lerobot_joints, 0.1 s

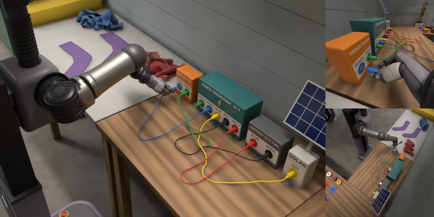R joints 100 -3 44 76 70 89 21, 590 -52 53, 73 -14 -67, -19 -98 0, 4, tips 13 27 105, 13 50 106, 5 38 53, -8 36 47. Torso joints 761. Base. Camera -262 -984 974, 51 59 -63, 76 -65 0
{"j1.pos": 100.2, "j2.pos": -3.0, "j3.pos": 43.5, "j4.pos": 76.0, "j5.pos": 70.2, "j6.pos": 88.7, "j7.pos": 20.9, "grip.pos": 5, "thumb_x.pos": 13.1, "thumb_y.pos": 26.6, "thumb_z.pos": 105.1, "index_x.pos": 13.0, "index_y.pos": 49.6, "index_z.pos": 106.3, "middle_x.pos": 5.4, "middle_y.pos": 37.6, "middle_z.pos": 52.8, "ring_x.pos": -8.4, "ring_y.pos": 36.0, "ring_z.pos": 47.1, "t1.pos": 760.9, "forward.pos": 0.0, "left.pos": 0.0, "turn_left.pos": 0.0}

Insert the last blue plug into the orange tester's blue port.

{"j1.pos": 100.5, "j2.pos": -2.4, "j3.pos": 42.9, "j4.pos": 75.8, "j5.pos": 68.7, "j6.pos": 86.5, "j7.pos": 19.2, "grip.pos": 0, "thumb_x.pos": 14.8, "thumb_y.pos": 41.3, "thumb_z.pos": 100.3, "index_x.pos": 15.1, "index_y.pos": 35.5, "index_z.pos": 101.5, "middle_x.pos": 5.4, "middle_y.pos": 37.7, "middle_z.pos": 52.8, "ring_x.pos": -8.3, "ring_y.pos": 35.5, "ring_z.pos": 46.6, "t1.pos": 760.9, "forward.pos": -0.1, "left.pos": 0.0, "turn_left.pos": 0.0}
